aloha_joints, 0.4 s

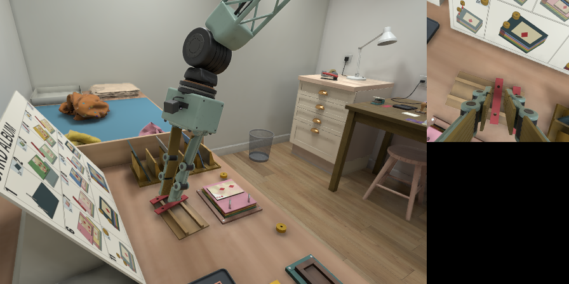R joints 48 59 78 29 39 92, 761 -666 862, 32 10 -94, 30 -95 0, 25. Torso joints 158. Base. Camera 927 -168 1218, -45 -80 -40, -88 48 3
[0.844, 1.021, 1.353, 0.510, 0.684, 1.604, 0.14, 0.158, 0.000, 0.000, 0.000]

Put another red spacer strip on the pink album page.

[0.844, 1.044, 1.349, 0.523, 0.667, 1.588, 0.14, 0.158, 0.000, 0.000, 0.000]
